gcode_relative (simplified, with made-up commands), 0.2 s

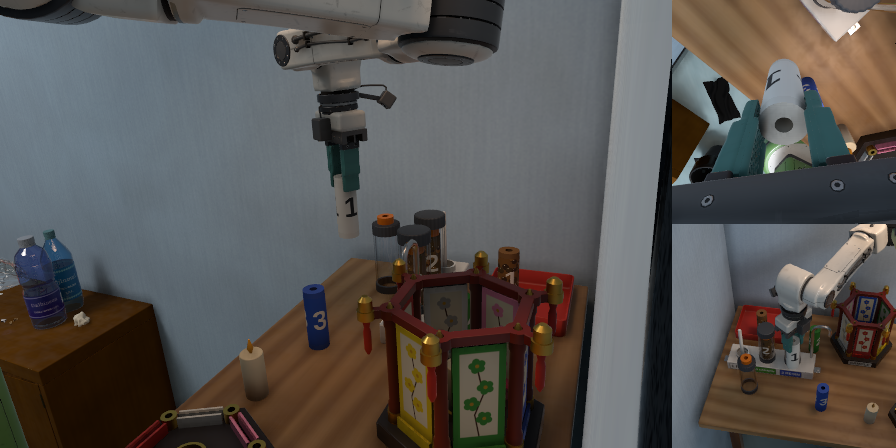R 457 429 275, 0 0 -100, 69 -72 0, 35. Base. Camera 701 -395 490, -29 90 -32, 96 28 -9

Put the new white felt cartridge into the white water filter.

G91 G1 X29.5 Y32.5 Z10.1 A0.0 B0.0 C0.0 S0.0
